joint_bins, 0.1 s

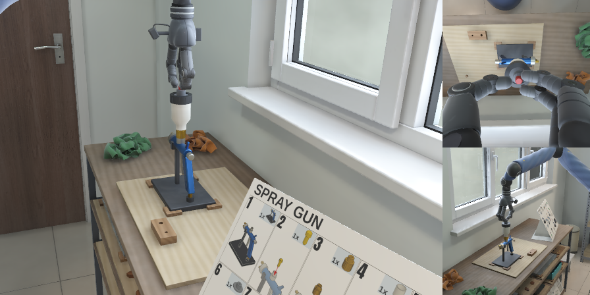R joints 130 18 -120 99 -68 35 95, 759 -33 325, 0 0 -100, 29 96 0, 15, tips 0 -19 159, 15 18 160, -15 18 160. Torso joints 602. Camera 152 -1059 603, 55 76 -35, 82 -58 3

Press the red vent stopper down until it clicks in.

129 128 128 127 127 129 127 20 128 130 128 128 126 128 128 127 128 128
